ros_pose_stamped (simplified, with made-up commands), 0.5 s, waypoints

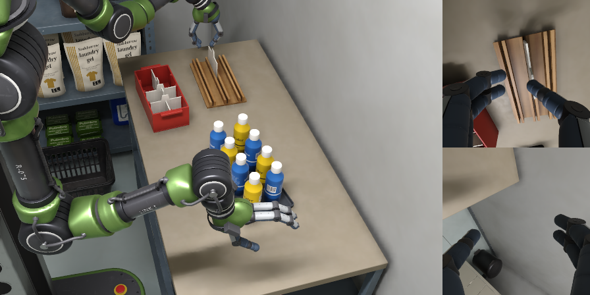R 524 -287 238, 78 -11 -62, 61 -9 78, 100, tips 0 -59 146, 12 58 147, -12 58 147. L 558 598 126, -1 -1 -100, 97 -23 -1, 28, tips 0 23 145, 12 -22 146, -12 -22 146. Base. Camera 249 -890 1153, 17 68 -71, 98 -22 3
right_pose: {position: {x: 0.5236, y: -0.2868, z: 0.2382}, orientation: {x: 0.680, y: 0.590, z: 0.285, w: 0.330}}
right_gripper: {position: 0.0996}
right_thumb: {thumb_x: 0.0000, thumb_y: -0.0585, thumb_z: 0.1458}
right_index: {index_x: 0.0115, index_y: 0.0582, index_z: 0.1466}
right_middle: {middle_x: -0.0115, middle_y: 0.0582, middle_z: 0.1469}
left_pose: {position: {x: 0.5578, y: 0.5979, z: 0.1262}, orientation: {x: -0.784, y: -0.620, z: 0.007, w: 0.000}}
left_gripper: {position: 0.0276}
left_thumb: {thumb_x: 0.0000, thumb_y: 0.0229, thumb_z: 0.1454}
left_index: {index_x: 0.0115, index_y: -0.0217, index_z: 0.1462}
left_middle: {middle_x: -0.0115, middle_y: -0.0219, middle_z: 0.1464}
base: {forward: 0.0000, left: 0.0000, turn_left: 0.000}

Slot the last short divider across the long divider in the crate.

right_pose: {position: {x: 0.5236, y: -0.2869, z: 0.2382}, orientation: {x: 0.680, y: 0.589, z: 0.286, w: 0.330}}
right_gripper: {position: 0.1000}
right_thumb: {thumb_x: 0.0000, thumb_y: -0.0588, thumb_z: 0.1458}
right_index: {index_x: 0.0115, index_y: 0.0578, index_z: 0.1475}
right_middle: {middle_x: -0.0115, middle_y: 0.0583, middle_z: 0.1469}
left_pose: {position: {x: 0.5810, y: 0.6160, z: 0.1223}, orientation: {x: -0.685, y: -0.729, z: -0.002, w: -0.001}}
left_gripper: {position: 0.0278}
left_thumb: {thumb_x: 0.0000, thumb_y: 0.0224, thumb_z: 0.1456}
left_middle: {middle_x: -0.0115, middle_y: -0.0221, middle_z: 0.1463}
base: {forward: 0.0002, left: -0.0001, turn_left: 0.000}
